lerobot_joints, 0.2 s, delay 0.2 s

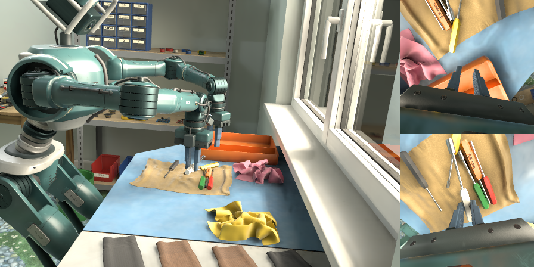R joints 93 24 -101 96 92 -80 -2, 454 -63 796, 0 0 -100, 96 -27 0, 17. L joints 92 33 -95 88 91 -85 -78, 511 146 816, 1 0 -100, -73 68 -1, 27. Torso joints 266. Base. Camera 541 -1229 1242, -6 96 -28, 100 7 6
{"right_j1.pos": 93.4, "right_j2.pos": 24.1, "right_j3.pos": -101.0, "right_j4.pos": 96.2, "right_j5.pos": 92.0, "right_j6.pos": -80.0, "right_j7.pos": -2.5, "right_grip.pos": 15, "left_j1.pos": 91.6, "left_j2.pos": 32.7, "left_j3.pos": -95.3, "left_j4.pos": 87.9, "left_j5.pos": 91.1, "left_j6.pos": -85.3, "left_j7.pos": -77.9, "left_grip.pos": 25, "t1.pos": 266.4, "forward.pos": 0.0, "left.pos": 0.0, "turn_left.pos": 0.0}

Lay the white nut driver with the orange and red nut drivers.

{"right_j1.pos": 94.1, "right_j2.pos": 22.0, "right_j3.pos": -101.9, "right_j4.pos": 87.6, "right_j5.pos": 93.4, "right_j6.pos": -80.8, "right_j7.pos": -21.3, "right_grip.pos": 8, "left_j1.pos": 91.6, "left_j2.pos": 32.8, "left_j3.pos": -95.3, "left_j4.pos": 87.9, "left_j5.pos": 91.2, "left_j6.pos": -85.4, "left_j7.pos": -77.9, "left_grip.pos": 25, "t1.pos": 265.5, "forward.pos": -0.2, "left.pos": 0.1, "turn_left.pos": 0.0}
